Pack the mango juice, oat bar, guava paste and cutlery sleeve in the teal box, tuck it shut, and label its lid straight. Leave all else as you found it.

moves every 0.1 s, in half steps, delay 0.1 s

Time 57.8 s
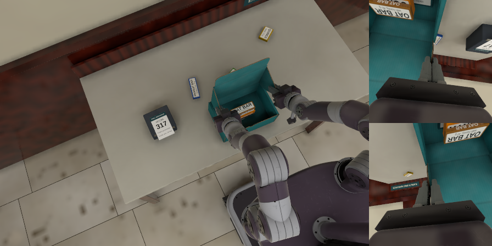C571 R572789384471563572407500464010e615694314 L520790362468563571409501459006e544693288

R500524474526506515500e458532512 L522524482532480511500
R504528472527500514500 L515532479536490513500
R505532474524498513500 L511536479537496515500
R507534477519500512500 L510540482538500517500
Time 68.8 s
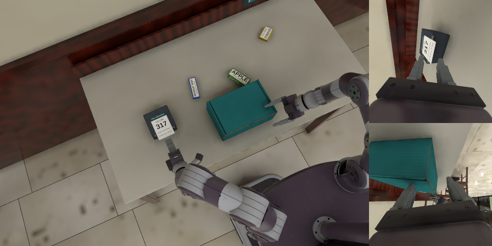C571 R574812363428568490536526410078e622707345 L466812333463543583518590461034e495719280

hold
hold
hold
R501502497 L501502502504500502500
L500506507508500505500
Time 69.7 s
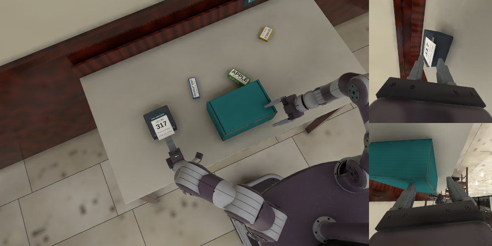C571 R574813363428568490536526410078e622707345 L464816339460530587512596473034e492730285

R502502499 L488506538508500505500
L491500524
L496496512
R501502497
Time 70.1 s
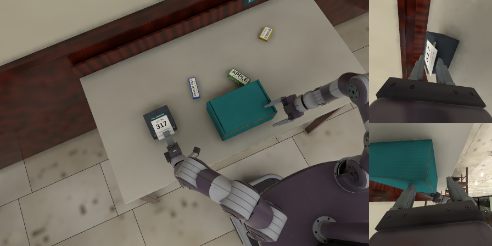C571 R574813363428568490536526410078e622708346 L461817345460526588510597476031e493734288

hold
L502498499500500500469
R502500499
R502502499
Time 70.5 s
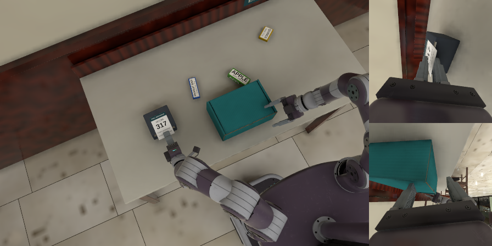C571 R574813363428568490536526410078e622708346 L461817345460526588511597476000e493734288

hold
R502502499
hold
R502502499
hold
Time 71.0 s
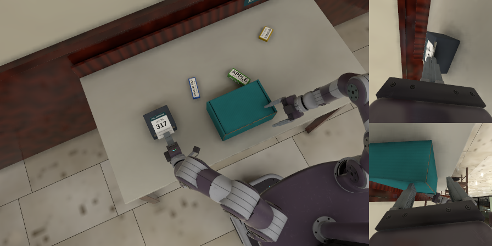C571 R574814363427568490536526410078e622708346 L461817345460526588511597476000e493734288

hold
L503486493
R501504497 L505472490
L513446490
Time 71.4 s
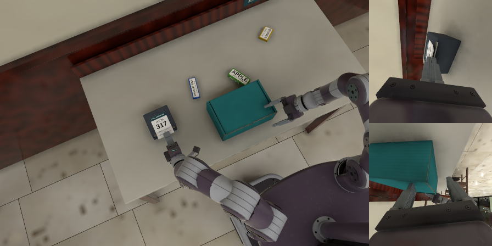C571 R574814363427568491536526411079e622708346 L462814344460526588511597476000e493731288

R502502496 L520422497497500499500
L530404515493500497500
L545400528491500496500
L576424536491502496500
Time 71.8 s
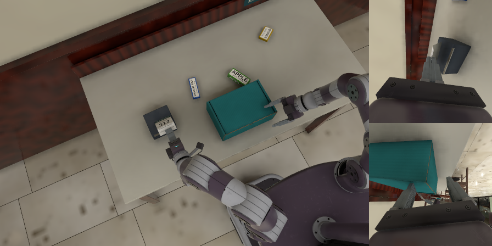C571 R574814363427568490536526411078e622708346 L470794347460532586513595471000e503711287

R503504498 L605454537493502497500
L620478535496500498500
L623492533496500498500
R501502497 L625500532496502498500
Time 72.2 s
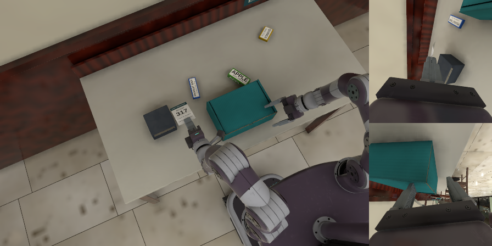C571 R574814363427568491536526411078e622708346 L492790354460536585515593468000e522702293

L624502530496502498500
L624500530496502498500
L625500529496502498500
L625500529498502497500
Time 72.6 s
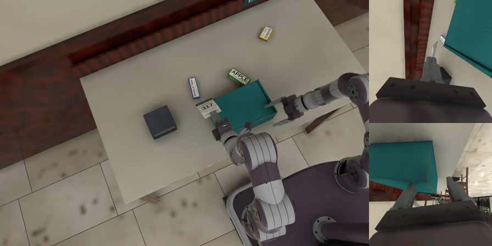C571 R574814363427568491536526411078e622708346 L522791361462539584516592464000e543700299

L623500528498502497500
L611500524496500498500
L592500521496500498500
L565500514
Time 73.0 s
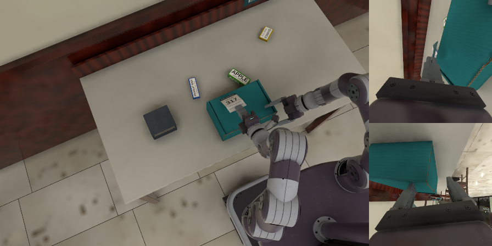C571 R574814363427568491536526411078e622708346 L544791366462542583517591462000e561700300

L538500509499502498500
L518500503
hold
L499498498
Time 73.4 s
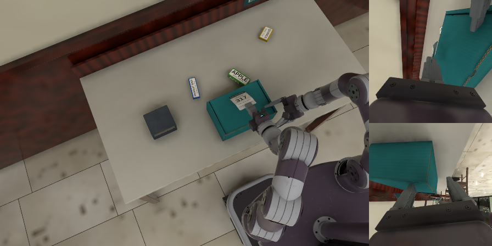C571 R574814363427568491536526411078e622708346 L548791367463542583517591462000e564701300

hold
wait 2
L498498497
L496498498
hold
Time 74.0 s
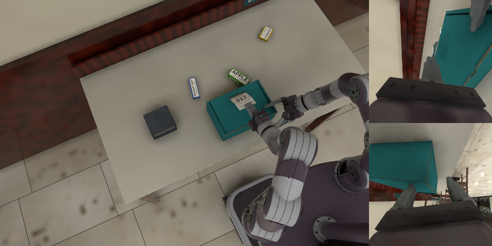C571 R574814363427568491536526411078e622708346 L547791367463542583517591462000e564701300

hold
hold
L501512497
L501526495
L503540493
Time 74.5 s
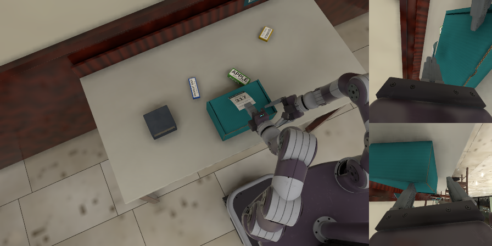C571 R574814363427568491536526411078e622708346 L547793367463542583517591461000e564703302

L504548491
L504550488
L504544488
L505536490
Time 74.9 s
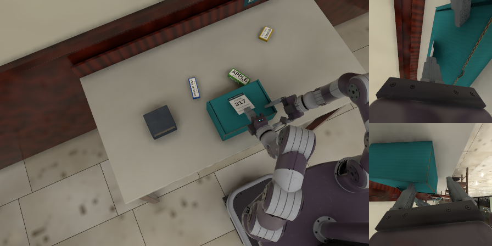C571 R574814363427568491536526411078e622708346 L548805365462542583517591462000e567712307

L505526492499500498512
L501514495
hold
hold
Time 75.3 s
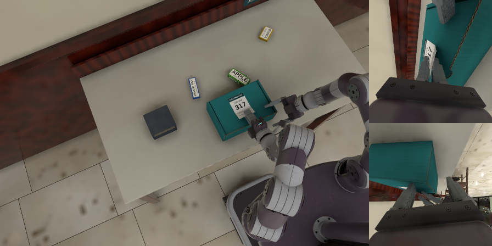C571 R574814363427568491536526411078e622708346 L549808364463542582517591461012e568715309

hold
L504494488
L507492477
L509488476491500496500
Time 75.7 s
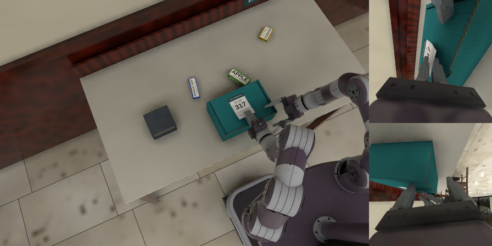C571 R574814363427568491536526411079e622708346 L549808362463543582517590461012e569714307

L506486487481500493497
L489488523471500487500
L470490563465500484500
L458494584465500484500
